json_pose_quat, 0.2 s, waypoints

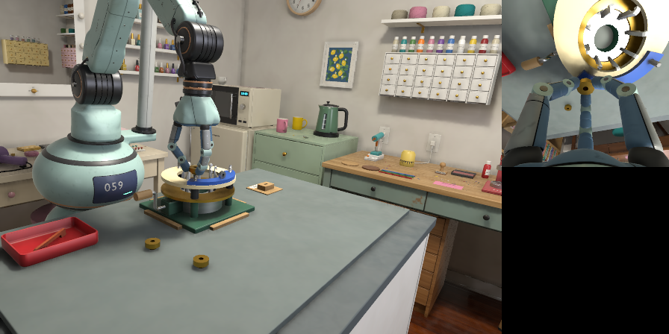R 499 -57 142, 0 0 -100, 74 68 0, 21, tips 0 -18 147, 16 10 147, -16 10 148. Base. Camera 1036 -553 334, -59 76 -25, 78 63 7
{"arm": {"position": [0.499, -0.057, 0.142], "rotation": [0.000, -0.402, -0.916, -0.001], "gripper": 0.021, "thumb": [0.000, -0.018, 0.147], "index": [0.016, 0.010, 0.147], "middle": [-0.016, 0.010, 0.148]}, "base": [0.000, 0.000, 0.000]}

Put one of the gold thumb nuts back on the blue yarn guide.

{"arm": {"position": [0.499, -0.057, 0.140], "gripper": 0.007, "thumb": [0.000, -0.008, 0.143], "index": [0.005, 0.003, 0.142], "middle": [-0.004, 0.002, 0.143]}}
